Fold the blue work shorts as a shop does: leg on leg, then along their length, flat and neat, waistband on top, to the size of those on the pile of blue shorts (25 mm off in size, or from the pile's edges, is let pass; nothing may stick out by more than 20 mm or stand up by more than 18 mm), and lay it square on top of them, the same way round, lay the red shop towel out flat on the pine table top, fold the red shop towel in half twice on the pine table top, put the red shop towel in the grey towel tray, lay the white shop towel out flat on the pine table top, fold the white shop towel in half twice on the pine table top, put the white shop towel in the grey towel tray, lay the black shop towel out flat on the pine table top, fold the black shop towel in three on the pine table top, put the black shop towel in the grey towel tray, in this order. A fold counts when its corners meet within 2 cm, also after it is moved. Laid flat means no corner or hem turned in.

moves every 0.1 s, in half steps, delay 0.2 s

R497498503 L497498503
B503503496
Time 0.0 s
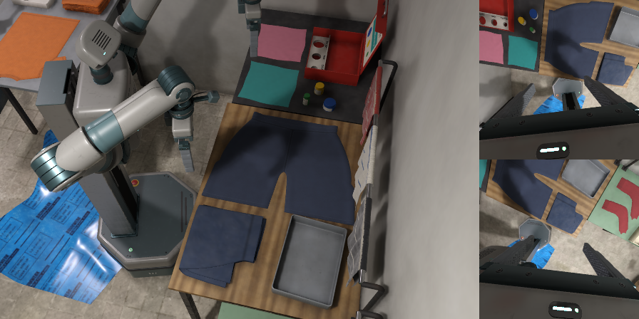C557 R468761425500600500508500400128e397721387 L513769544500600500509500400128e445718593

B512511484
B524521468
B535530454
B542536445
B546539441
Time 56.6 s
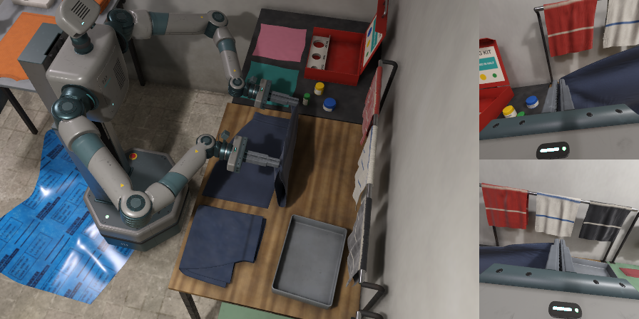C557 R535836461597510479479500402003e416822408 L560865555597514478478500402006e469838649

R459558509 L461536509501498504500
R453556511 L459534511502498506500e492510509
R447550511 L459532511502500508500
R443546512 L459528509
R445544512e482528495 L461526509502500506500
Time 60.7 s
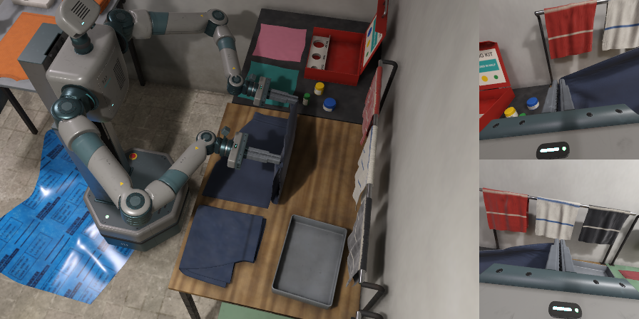C557 R537830461597510479479500402003e418817409 L561860555597515479479500402006e470835649

hold
hold
hold
hold
hold
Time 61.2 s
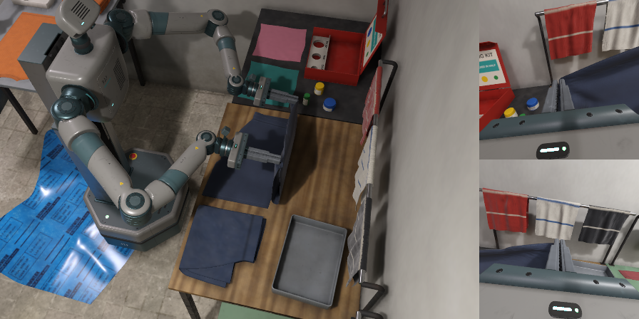C557 R537830461597510479479500402003e418817409 L561860555597514479478500402006e470836649

hold
hold
hold
hold
hold
hold
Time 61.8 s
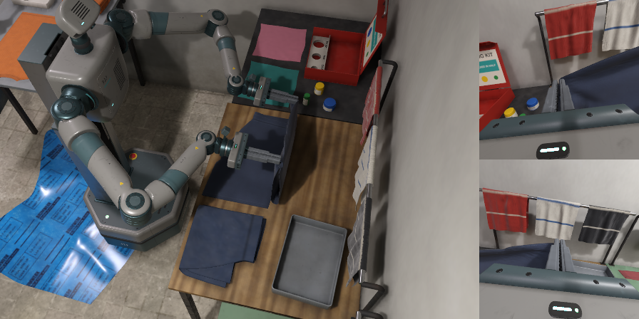C557 R537830461597510479479500402003e418817409 L561860555597514479478500402006e470836649

hold
R490504503 L490502503
R480512504 L482506504
R466524507 L473514507
R459532509 L467516509e494510506
R453538511 L463520510
R453540511 L463522510
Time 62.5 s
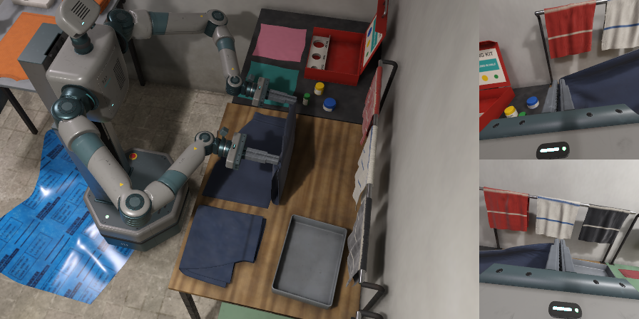C557 R533833461597510479479500402003e416820408 L557863556597514479479500402006e469837651

R453542511 L465526509
R454544508e486526496 L465526507501498502500
R456546508 L466526507501498504500
R459546509 L468526506
R459546509 L471528507502500506500
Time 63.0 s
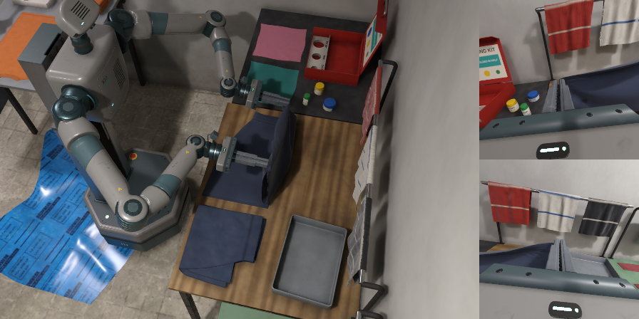C557 R525841463597510479479500402003e413826406 L551867557597514479479500402006e467840653

R459546511 L471528507502500506500e494508506
R457546510501500502500 L471526507502500506500e496504506
R455546510 L471526507502500506500
R455544510501500504500 L471526507502500506500
R455544510e489520499 L473524507502500506500
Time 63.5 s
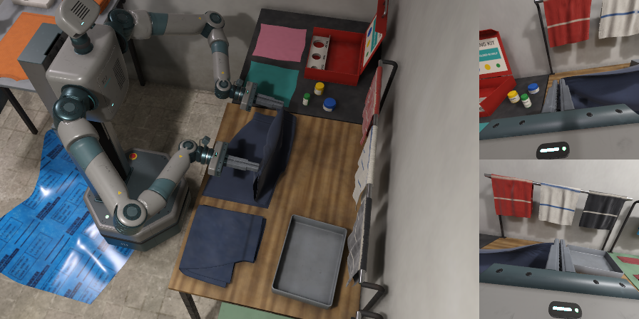C557 R517851465597511479479500402003e409832406 L545873558596518479479500402006e465842654

R454544508e487522500 L473524507502500506500
R455544510499500503500 L473524507500500506500
R454544508499500504500 L473524507500500506500
R453544511 L470524505500500506500
R453542511501500504500 L470524505502500506500
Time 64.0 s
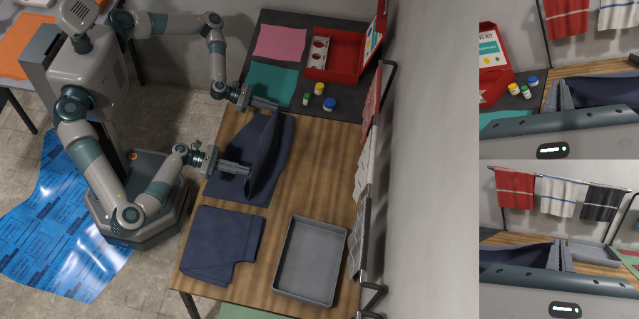C557 R508861467597513479479500402003e406837406 L540879560595523479479500402006e464844656

R453544511502502506500 L470524505502500506500
R453542511502500506500e488522502 L473524507502500506500
R453544511502500506500e488520502 L473522507502500506500e496504501
R452544509502500506500 L473522507502500506500e496504501
R455542510500500506500 L473522507e496504501
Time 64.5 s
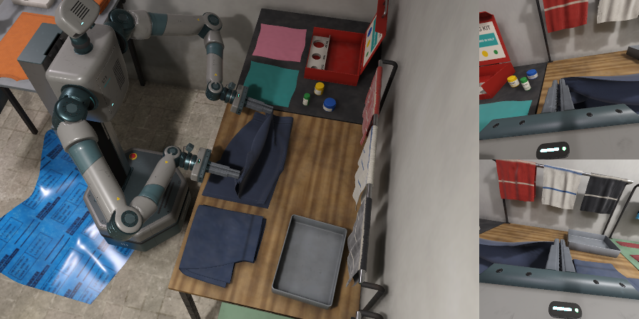C557 R498870469596517479479500402003e403843406 L534884561594527479479500402006e462846657

R461536509 L477520505501500504500e496506501
R470526505501500504500 L482514504501500504500
R480516504 L490506503
L494502502
hold
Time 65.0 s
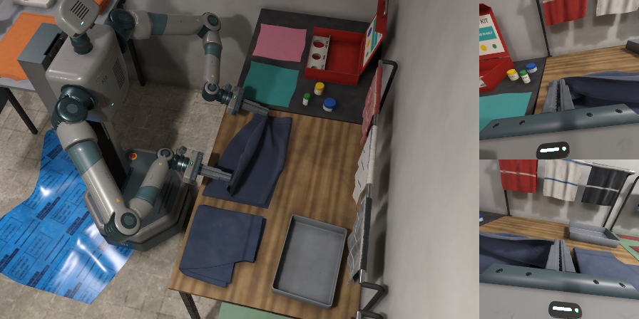C557 R490878471596520479479500402003e400846406 L530889562593531480478500402006e461847658

R498498501
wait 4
R492506502 L496500501
R486514502499500503500 L492504502501500502500
R477526505499500504500 L489512504501500504500
R470532505500500506500 L484516503500498506500
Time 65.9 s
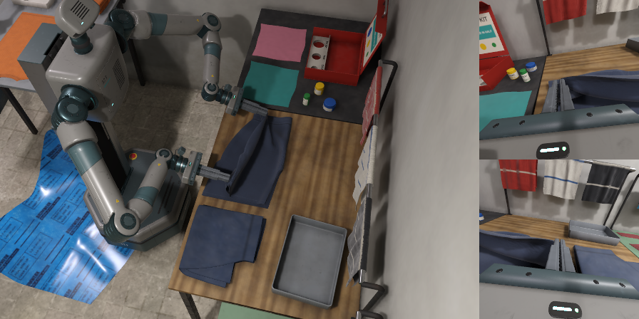C557 R490879471596521480479500402003e400847406 L529889562593531480478500402006e461847658

R466538507502500506500 L482518504500498506500
R465538507502500506500e491518505 L482518504500500506500
R465540507502500506500e492518507 L482518504502500508500
R463538510502500508500e493516504 L481520506502500508500
R463540510501500508500e491518505 L478520505503500510500
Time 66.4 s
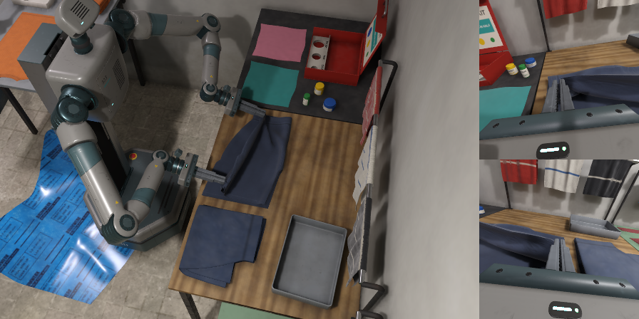C557 R484887472595525480479500402003e397851407 L526893563592535480479500402006e460849658

R463538508501500508500e489518506 L477522505503500510500
R463538508501502508500e490516501 L477520505501500510500
R461538509503502510500 L477520507502500512500
R459538509503500510500 L477520507502500512500
R459534509501500510500 L477520507504500513500
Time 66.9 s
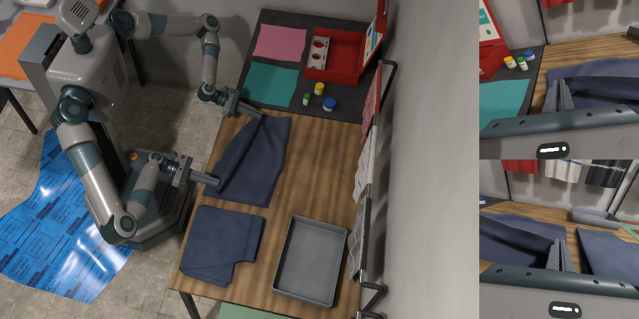C557 R476896474593531480479500402003e395855408 L522898564589542481479500402006e459849659

R464528505501500510500 L479518507504500511500
R472520505501500508500 L483512506504500511500
R482510504 L489506504
hold
hold
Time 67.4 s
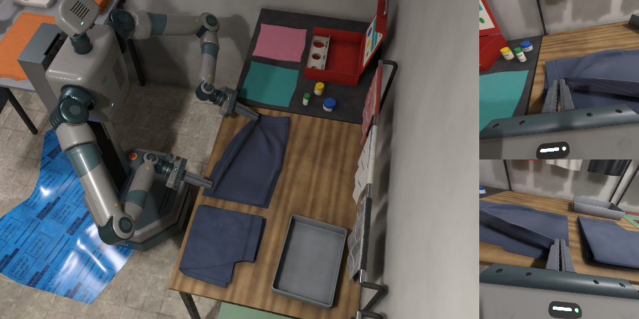C557 R470901475591537480479500402003e392857408 L518901565585549481478500402006e459848660

hold
L499498503
hold
R501500497 L503498501
R506500498 L504500501
R511502496 L510500499
R515502495499500498500 L512502498499498498500
R518502496e509496503 L516502497e508498491
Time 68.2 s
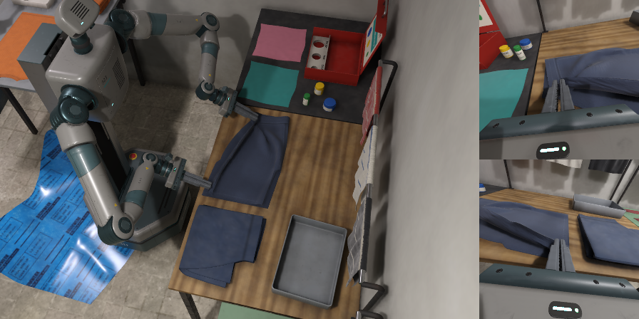C557 R470902475591537480479500402003e392857408 L519902565585550481478500402006e459848660

R518502496499500496500e511496503 L516504497
R518502496e511496503 L516502497499500498500
R518502496499500496500e508498504 L516502497
R516500497e505498503 L515502499
R511500496e505498503 L510500499
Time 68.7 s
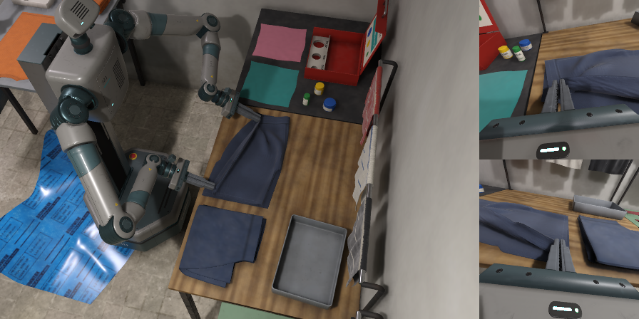C557 R474903474591535480479500402003e394857408 L522903564585549482479500402006e460848658

Re503500501
hold
L501498502
R498498501
hold
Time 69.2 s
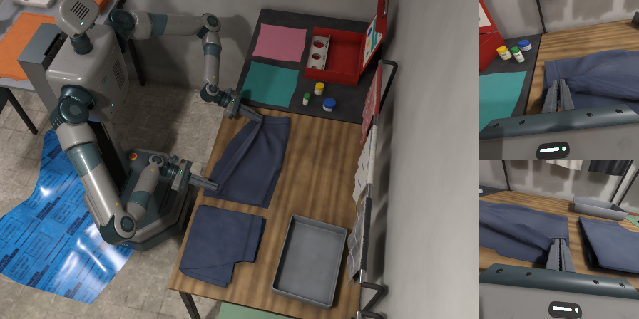C557 R476903474592535480479500402003e394857408 L524903564585549481479500402006e461848658

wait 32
R502486499499502496500 L500488500498500494500
R508474499500502494500 L503478497499500490500
R518456498499500492500e512484498 L507468496498500486500
R528446495499500490500e517476494 L513464494497498484500
R535438493497500490500 L515460493497498484500
R537438492497500490500 L517460494497500484500
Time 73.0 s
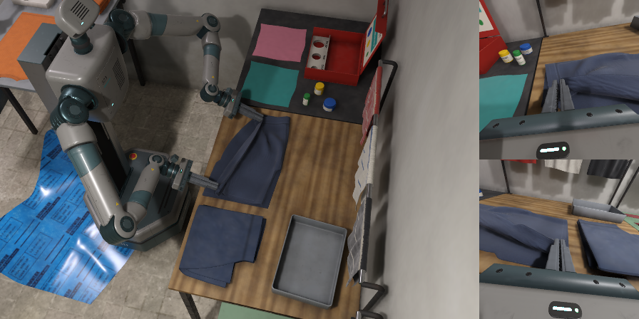C557 R478899474593532480479500402003e395855408 L525900563588544481479500402006e460848658

R540438493498500492500 L517460494498500486500
R542440493499500492500 L520462496496500487500
R544442492499500492500e522468495 L520466496496500489500e509490495
R543442490498500492500 L522468495497500490500
R545442490498500492500 L523468495499500492500
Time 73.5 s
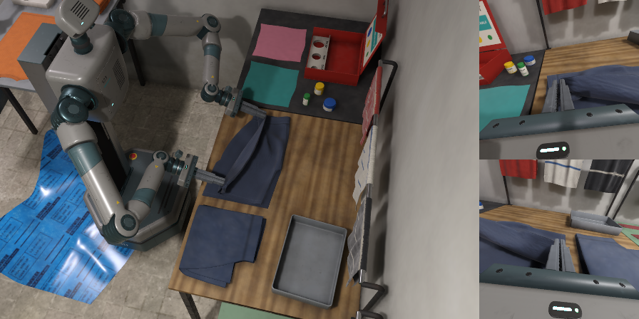C557 R486887472594526479479500402003e399850407 L529892562592535480479500402006e461848657

R545444490498500494500 L526468496499500492500
R545446490500500494500 L526468496499500492500
R545444490500500494500e520468498 L524470496498500492500
R545444490498500494500e520468498 L523470495498500492500
R546444492498500494500e523466499 L523468495498500492500
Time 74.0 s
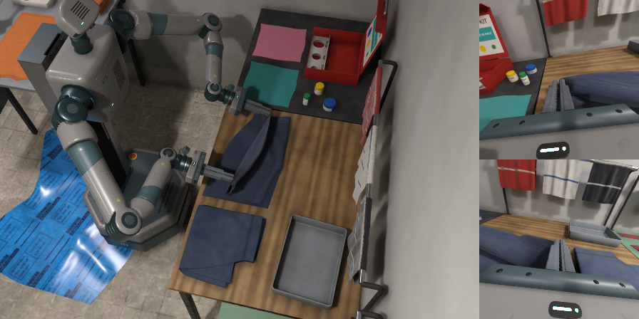C557 R496876470595521479479500402003e403844406 L534886561594529480479500402006e463846656

R546446492498500494500e521470500 L525468494498500492500
R546444492498500494500e521470501 L525468494498500492500
R543444490498500494500e519470500 L525468494
R543444490 L526466496498500494500
R543444490499500496500 L528466495
